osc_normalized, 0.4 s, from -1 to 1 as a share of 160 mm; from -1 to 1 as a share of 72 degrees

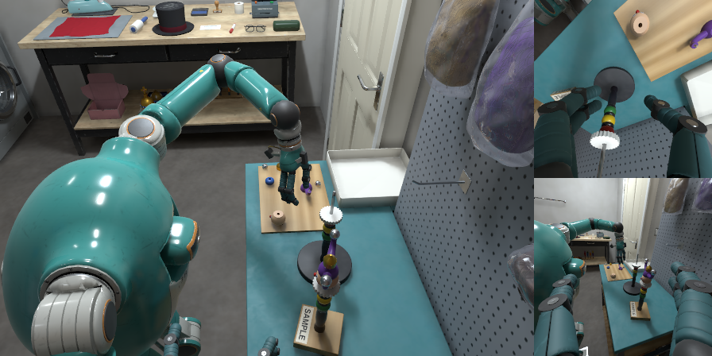R 266 -306 410, 32 95 -7, 94 -31 13, 126, tips 0 -75 146, 12 74 147, -12 74 147. L 448 206 215, 17 -14 -98, 60 80 -1, 59, tips 0 39 146, 12 -38 146, -12 -38 147. Base. Camera 323 -564 934, 4 76 -65, 100 -6 -1

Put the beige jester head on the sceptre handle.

[0.000, 0.000, 0.000, 0.000, 0.000, 0.000, -1.00, 0.000, 0.000, 0.000, 0.000, 0.000, 0.000, 0.000, 0.000, 0.000, -0.240, 0.396, -0.496, -0.081, -0.122, -0.015, 0.07, 0.000, 0.012, 0.000, 0.000, -0.008, 0.000, 0.000, -0.008, 0.000, 0.000, 0.000, 0.000]
